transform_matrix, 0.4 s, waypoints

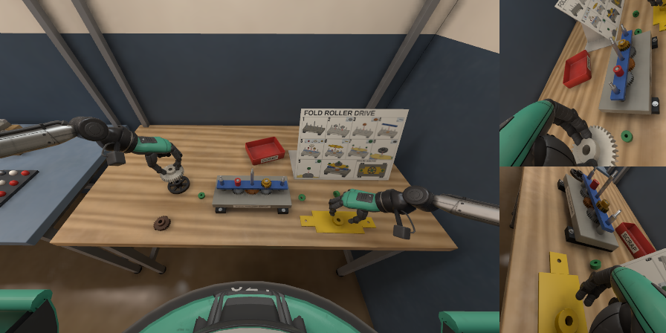R 347 -325 53, -1 0 -100, 57 82 0, 43, tips 15 18 124, 24 76 125, 7 76 125, -10 40 66, -21 39 59. L 446 262 192, 0 1 -100, -64 77 1, 24, tips 15 -27 124, 24 -66 125, 7 -67 125, -10 -43 55, -22 -42 51. Base. Head 0 47. Camera 90 0 604, 66 0 -75, 0 -100 0
right matrix: -0.819 0.574 -0.005 0.347 0.574 0.819 -0.002 -0.325 0.003 -0.004 -1.000 0.053; gripper: 0.043; thumb: 0.015 0.018 0.124; index: 0.024 0.076 0.125; middle: 0.007 0.076 0.125; ring: -0.010 0.040 0.066; little: -0.021 0.039 0.059
left matrix: -0.772 -0.636 -0.001 0.446 -0.636 0.772 0.009 0.262 -0.005 0.007 -1.000 0.192; gripper: 0.024; thumb: 0.015 -0.027 0.124; index: 0.024 -0.066 0.125; middle: 0.007 -0.067 0.125; ring: -0.010 -0.043 0.055; little: -0.022 -0.042 0.051
base: 0.000 0.000 0.000
head: 0.001 0.821

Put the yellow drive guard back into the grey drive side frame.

right matrix: -0.819 0.574 -0.005 0.347 0.574 0.819 -0.004 -0.324 0.002 -0.006 -1.000 0.046; thumb: 0.015 0.017 0.124
left matrix: -0.772 -0.636 -0.001 0.447 -0.636 0.772 0.009 0.260 -0.005 0.007 -1.000 0.200; gripper: 0.010; thumb: 0.016 -0.043 0.119; index: 0.022 -0.059 0.123; middle: 0.006 -0.058 0.123; ring: -0.011 -0.043 0.056; little: -0.021 -0.042 0.051
head: 0.001 0.819
